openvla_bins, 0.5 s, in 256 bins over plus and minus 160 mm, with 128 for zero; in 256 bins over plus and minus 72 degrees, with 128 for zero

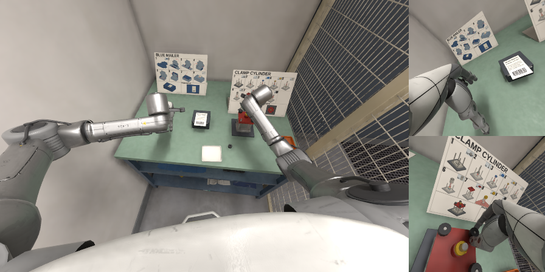R 308 -159 871, -2 58 82, 50 -70 51, 9, tips 16 33 134, 17 69 135, 7 47 71, -11 45 62. L -173 -86 731, 0 58 81, 16 80 -57, 104, tips 9 10 133, 25 -112 135, 6 -113 135, -11 -113 131. Base. Camera 755, 0 -58 -82

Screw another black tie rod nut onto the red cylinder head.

128 128 127 128 142 147 27 127 114 132 126 143 132 128 128 129 128 127 130 127 128 128 128 128 128 255 128 128 128 128 128 128 128 128 128 128 128 128 128 128 128
